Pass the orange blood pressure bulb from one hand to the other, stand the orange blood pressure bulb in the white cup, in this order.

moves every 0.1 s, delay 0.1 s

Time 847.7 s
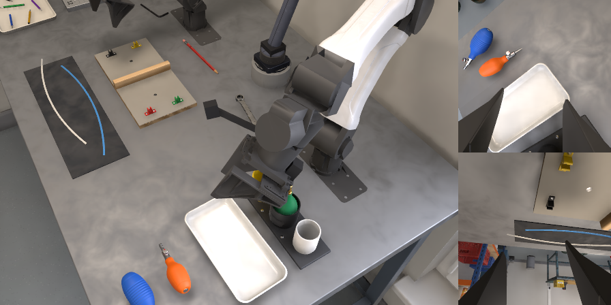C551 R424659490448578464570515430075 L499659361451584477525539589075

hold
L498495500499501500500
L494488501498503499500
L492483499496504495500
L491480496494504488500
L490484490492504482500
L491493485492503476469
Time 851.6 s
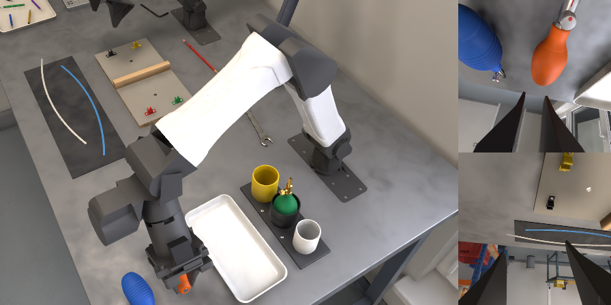C551 R424659490448578464570515430075 L486676319529577444589500546024

L506525498
L503517502
L498512508500500497500
L492507516
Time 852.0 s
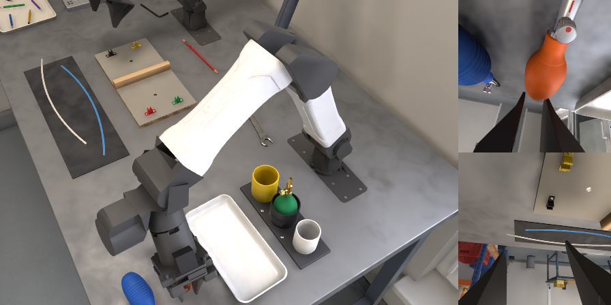C551 R424659490448578464570515430075 L487680319529577443589499545024

L485504524500501498500
L477503536500503498500
R500500498 L471500545499505499500
R501499491 L469500552500507499500
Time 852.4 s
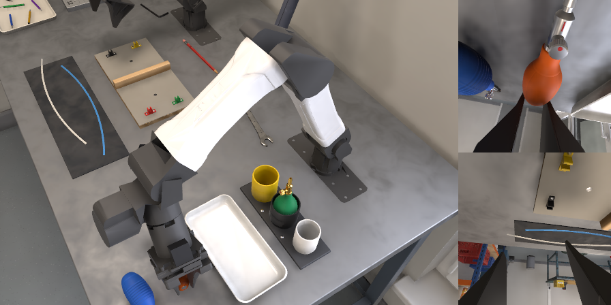C551 R424659490448578464570515430075 L483681325528577442590499543024

R503499479500498501500 L469501554499507499500
R507499461501494500500 L473501553499507499500
R510499445501490500500 L475501553499506499500
R511495432500487501500 L477500553499506498500
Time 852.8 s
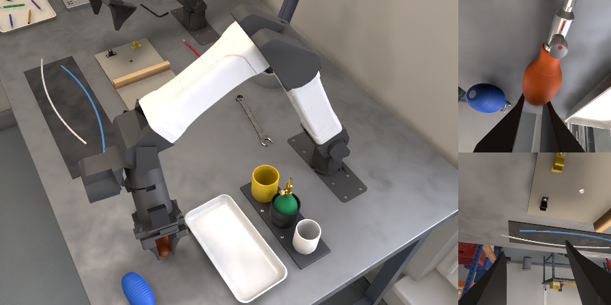C551 R427661484453580463575514436075 L473681342521577440594500533024

R511491424499485502500 L478500554499506498500
R513491422499484501500 L479500554498507498500
R515493422499484501500 L480501555498507499500
R516495425500484500500 L482502551498507499500
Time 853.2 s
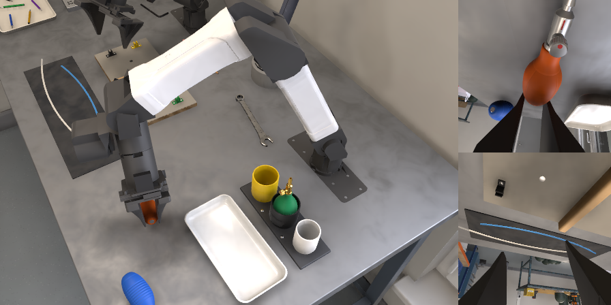C551 R434662463463582457587514452075 L465680359515577438597500524024

R516498431500485500500 L484502545498506499500
R513498442500488500500 L487502535499505499500
R509498454499491500500 L490503526499504499500
R505497470 L495503515
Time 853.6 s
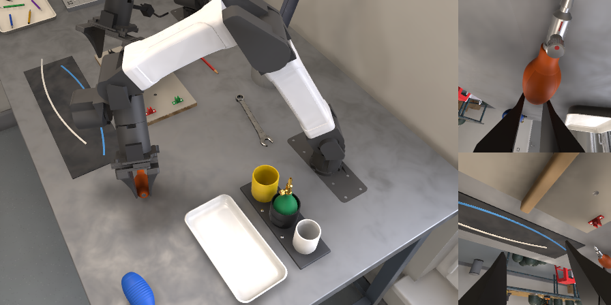C551 R439662445471584453593514467075 L460680372509577437599500515024

hold
L498504505
hold
R499496490
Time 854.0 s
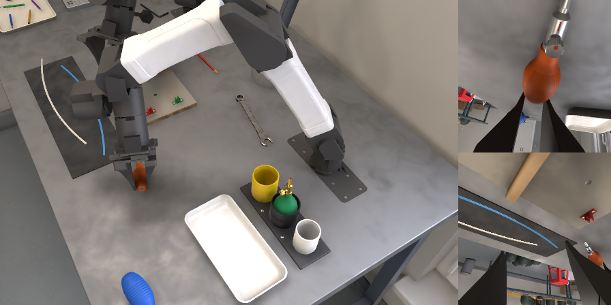C551 R440662441473584453594513469075 L459680374509577436599500514024

R499496490498499501486 L498503504500500499531
L497498508503499502500
L496492512507499506500
L497480514512498511500
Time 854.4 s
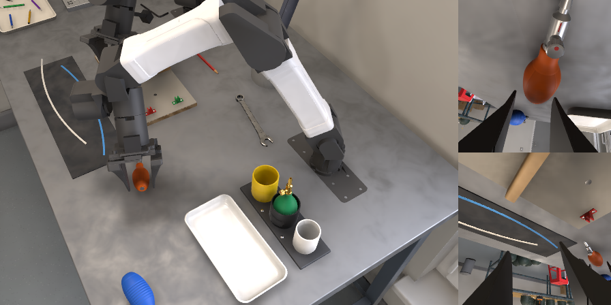C551 R440662441473584453594513469061 L459680374509577437599501514055

L499467515517497517500
L505454513519496522500
L510446510521495526500
L516448505521495526500
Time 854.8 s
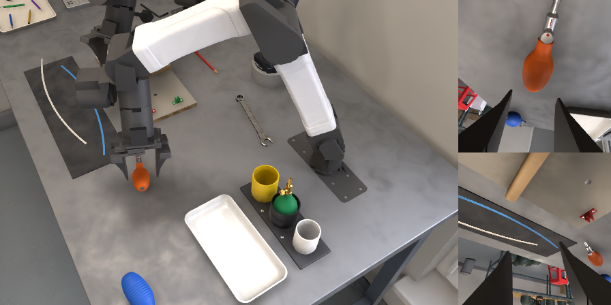C551 R440662441473584453594513469061 L461670377498585447597513519055

R500496489 L521455503522496525500
R502497484499498500500 L525460504522498524500
R505498477499497500500 L527463505522499523500
R510500467500494499500 L528464506521501524500
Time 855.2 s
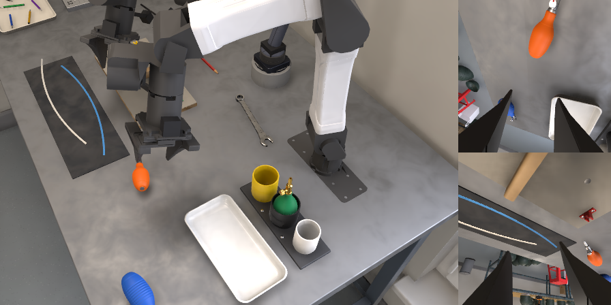C551 R441662439473584452595513470061 L470657375482591462591531529055

R516502461501491498500 L528464506521501525500
R520504456502487497500 L529465507521502525500
R522505456503485496500 L531467507521503525500
R524507457505483495500 L531468508520504526500
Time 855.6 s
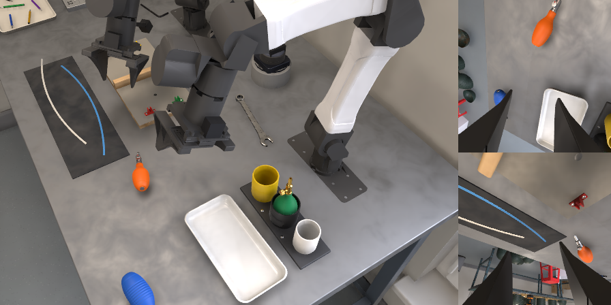C551 R445663428478584450597512479061 L480647374463589475580544540055

R525508459506482495500 L533470509520505526500
R525510460507481495500 L533470511520506526500
R526511461508481495500 L533469512519506527500
R526511462509481495500 L534470512519507526500
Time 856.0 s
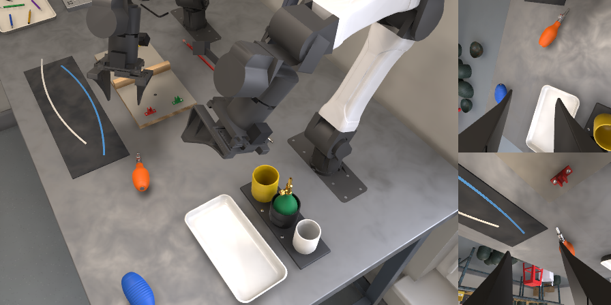C551 R450664414488586450599510493061 L491638371443581486566556550055

R526511462510481495500 L536472512519507526500
R525511461509482496500 L535475510518505524500
R524512462509483496500 L531477509516504523500
R521513467508485496500 L527480509514503520500
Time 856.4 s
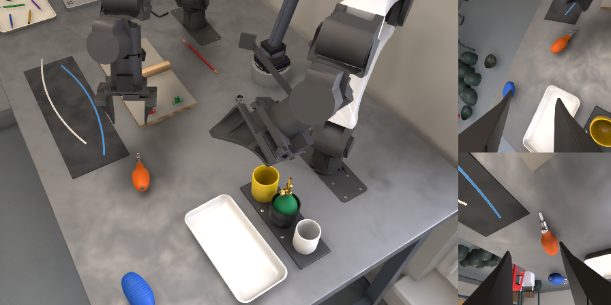C551 R455664399497587451599508508061 L502631367427568491550562561055

R518513473507488497500 L522482507511502517500
R514514483506491498500 L516488504510501513500
R511513491505493498500 L511491501507501509500
L506492502505501507500
